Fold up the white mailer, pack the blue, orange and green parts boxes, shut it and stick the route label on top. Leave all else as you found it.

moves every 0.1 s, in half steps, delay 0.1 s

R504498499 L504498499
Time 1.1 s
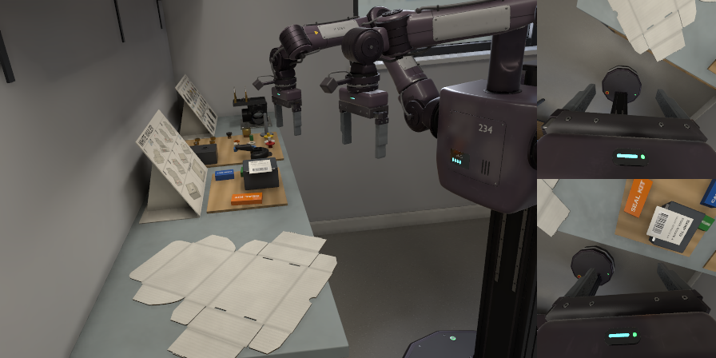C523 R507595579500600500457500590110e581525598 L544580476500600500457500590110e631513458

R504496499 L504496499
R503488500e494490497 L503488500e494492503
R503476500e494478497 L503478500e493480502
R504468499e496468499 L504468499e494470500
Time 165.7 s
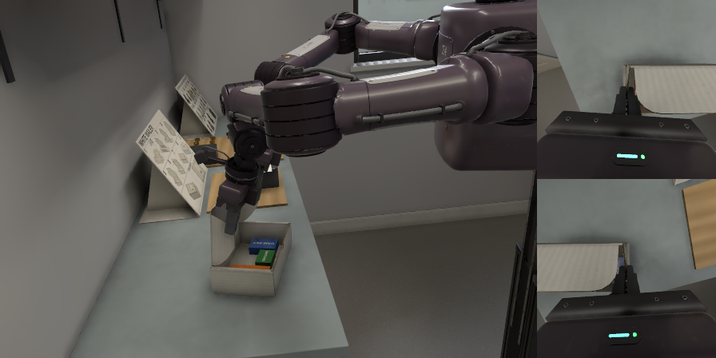C523 R481613506472596506517499599002e549524555 L470613456471596507527501596002e509533381

R523514494503510528500 L524514498508490524500
R525520494506504531500 L528518494508496530500
R525518494506502531500 L525518494508500530500
R524522495506500531500 L523520494508500530500
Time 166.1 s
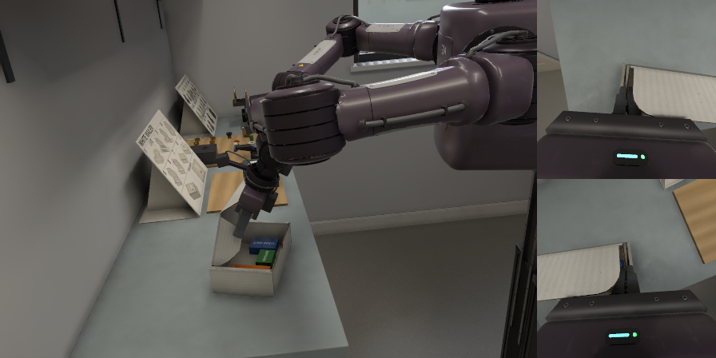C523 R485616505455589511526502596002e551527557 L474616456454588509517499598002e509535378

R518524495506500531500e513542512 L520524494508500530500
R518524495506500531500e517552517 L518524495509500528500e512538479
R518522495506500531500e519546515 L518524495508500527500e515544476
R515522495506500528500e511530508 L517522497508500527500e512528481
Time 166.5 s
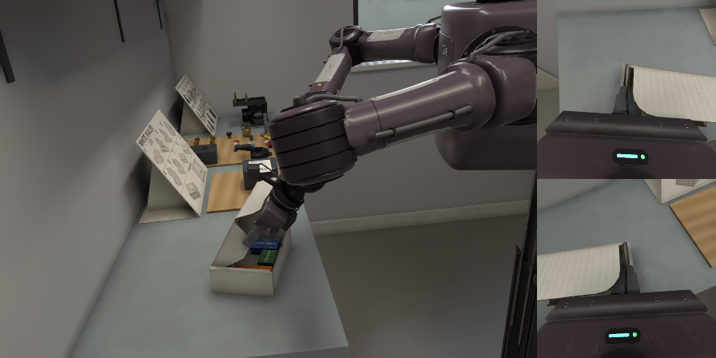C523 R489621504435575515526503597002e554535560 L478621455435575514518497598002e511542374

R514520497506500525500e499508499 L515520495506498525500e501504496
R508510500503502517500e494496494 L511512497e497496506
L504502499501500504500e497494503
hold
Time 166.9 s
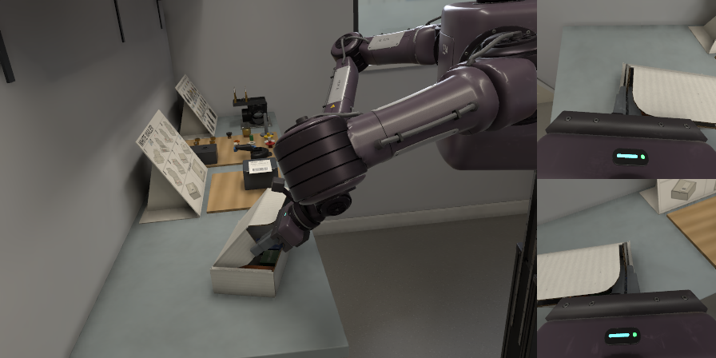C523 R492626503423562518525503597002e555539561 L481625454423562516518497598002e512545372

R499498501
L500498500501500499512
hold
hold
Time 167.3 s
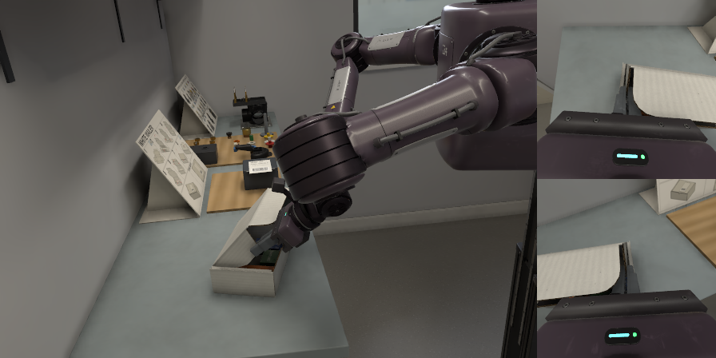C523 R492626503423562518525504597002e555539561 L481625455423562517519497598002e512545372

hold
L504496499
L520484497e511518483
L532472492500502500503e521528464
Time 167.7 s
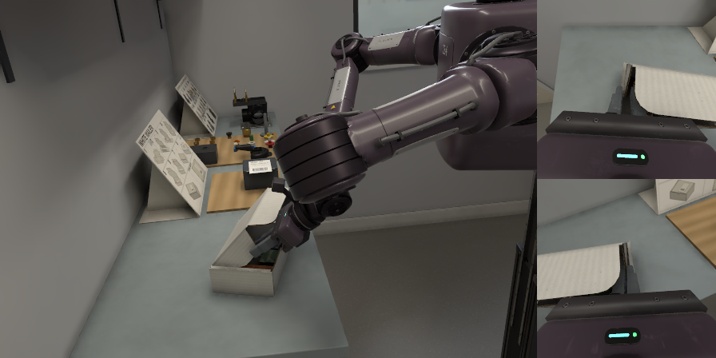C523 R492626503423562518526504597002e555539561 L481625454423562517518496598014e512544372

L529468487496512496500e516498460
L518466484491524492503
L508468483490530490500
L502474483488532489503
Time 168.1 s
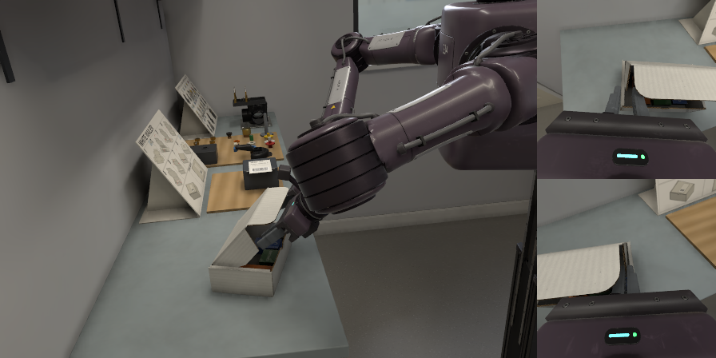C523 R492626503423561518526504597002e555539561 L487618451429566523531499595020e516544363

L501476484490534487500
L500474483490534487503e529458456
L500474483488534489500e526464464
L501474484488532489504e522470471
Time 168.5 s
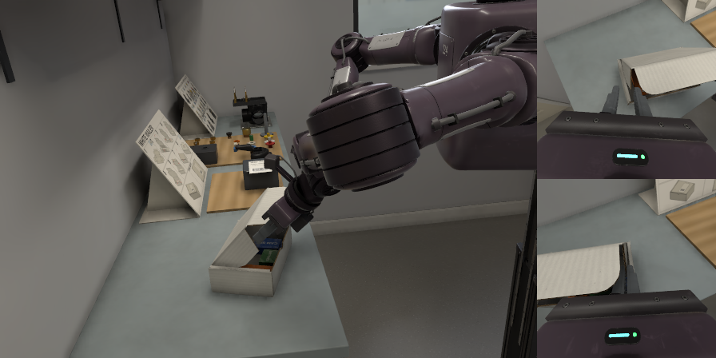C523 R492626503423561518526504597002e555539561 L486612448442574534554503584026e521532352

L501476487488532489500e521476478
L501478493488534489503e511478488
L503480503489534492500e500476503
L502482513489534492504e490482513
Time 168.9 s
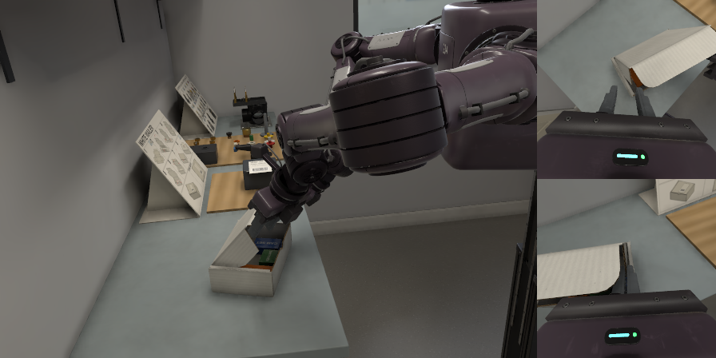C523 R492626503423561518526504597002e555538561 L486607446459582540574505567033e526527347

L500486523487534493500e479484527
L503490531487534496504e472482537
R503500500500500500500 L503490534487532496500e470480546
L502488535489534497504
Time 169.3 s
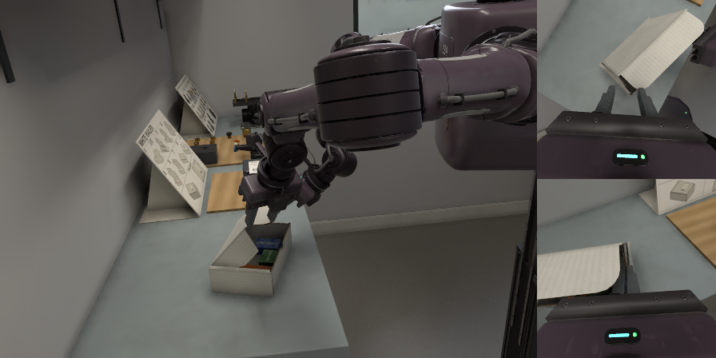C523 R492626503423561518526503597002e555539561 L486605451473587541590506544041e523522352

R503498500 L504488537487534499500
L502488535486534497503
L503490534487534496500
L502490532487534496504
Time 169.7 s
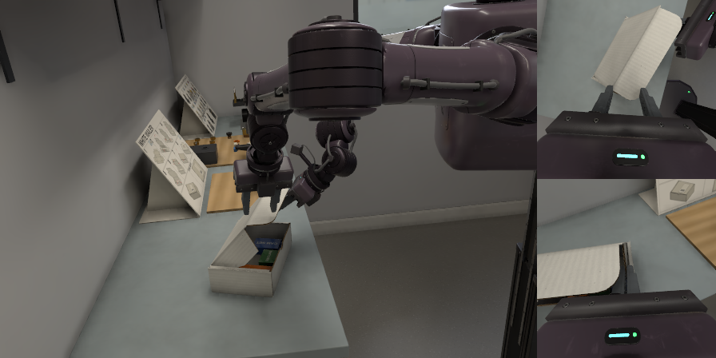C523 R492626503423561519526503597002e555539561 L486602459486592538598507518048e517518362

L502488532489534497500
L502488535489534497504e483476567
L502494541486534497500
L504502551489530497500
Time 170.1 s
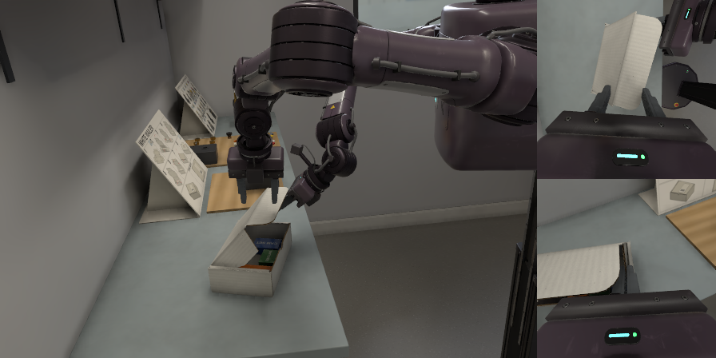C523 R492626503423561519526503597002e555539561 L486600467498595531599505491056e512513375

L507520565493520499500
L507536568
L508538544500502500500
R503498497499500501512 L505532515
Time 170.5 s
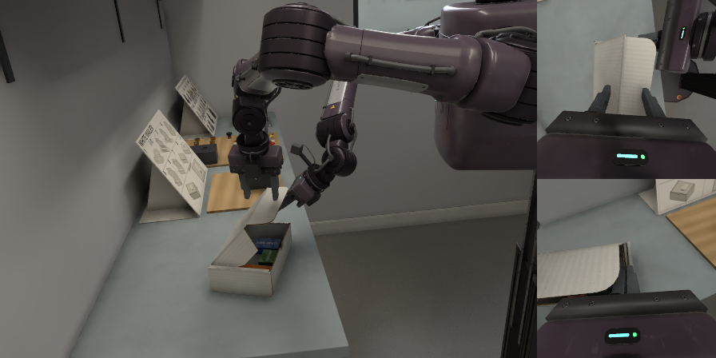C523 R492626503423562518526503597002e555539561 L487606481503597526597503478056e509514394

L501518499
R501498496
hold
hold
